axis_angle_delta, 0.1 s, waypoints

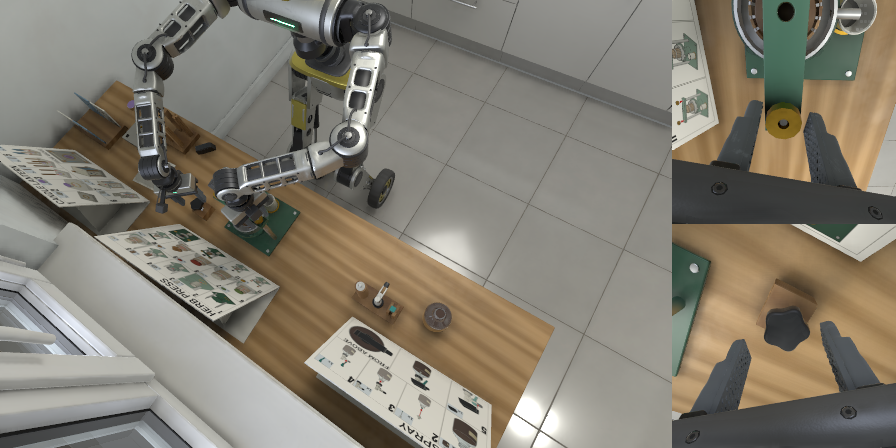R 577 -145 97, 0 1 -100, 60 -80 -1, 60. L 543 122 178, 0 1 -100, -97 26 0, 36. Base. Camera 699 616 1128, -24 -29 -93, -51 85 -13

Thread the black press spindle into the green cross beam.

right position: 0.0 0.0 0.0; rotation: -0.27 -0.57 -0.78 0.7
left position: 0.0 0.0 0.0; rotation: 0.00 -0.01 1.00 51.3; gripper: 3.7
base: 0.0 0.0 0.0
